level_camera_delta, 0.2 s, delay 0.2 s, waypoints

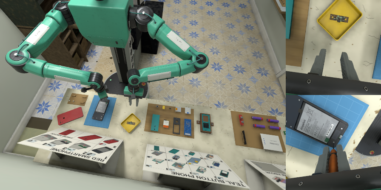R -273 868 460, 1 100 0, -43 0 90, 15. L -71 833 395, -6 94 -33, -99 0 16, 31. Base. Camera 1751, -1 88 48, 100 2 0

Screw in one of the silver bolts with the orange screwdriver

R499492499500428500485 L500500500499500500500 B500500500
